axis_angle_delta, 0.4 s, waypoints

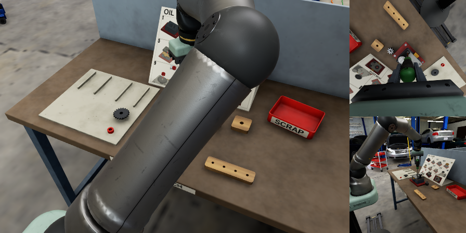R 562 28 248, 0 0 -100, -77 63 0, 33. Camera -47 -217 741, 64 31 -70, 43 -90 -1

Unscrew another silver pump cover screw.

position: -0.1 0.1 0.0; rotation: 0.00 0.00 -1.00 52.6; gripper: 0.0
